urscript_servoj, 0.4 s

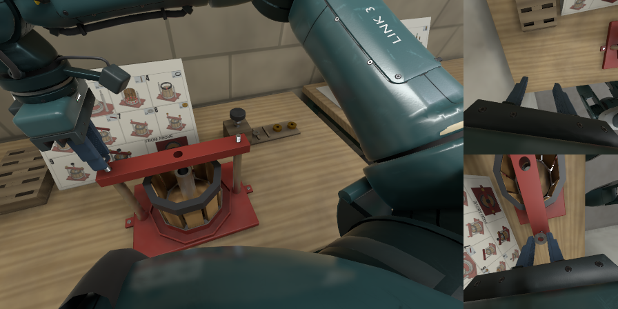R joints 117 5 -100 88 -63 84 0, 400 56 242, 0 0 -100, -98 17 0, 25. L joints 109 64 -87 87 98 -110 -8, 460 397 286, 0 0 -100, -54 -84 0, 51. Torso joints 358. Base. Head -28 47. Camera 99 -38 485, 60 -32 -74, -47 -88 0
servoj([2.0393, 0.0863, -1.7378, 1.5428, -1.1030, 1.4715, -0.0023]) # right
rq_move(198) # right
servoj([1.9067, 1.1085, -1.5188, 1.5127, 1.7095, -1.9250, -0.1365]) # left
rq_move(137) # left
set_torso([0.358])
set_base([0.000, 0.000, 0.0000])
set_head([-0.4945, 0.8261])

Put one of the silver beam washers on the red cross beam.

servoj([2.0330, 0.0817, -1.7419, 1.5436, -1.1087, 1.4645, 0.0013]) # right
rq_move(223) # right
set_base([0.000, 0.000, 0.0003])
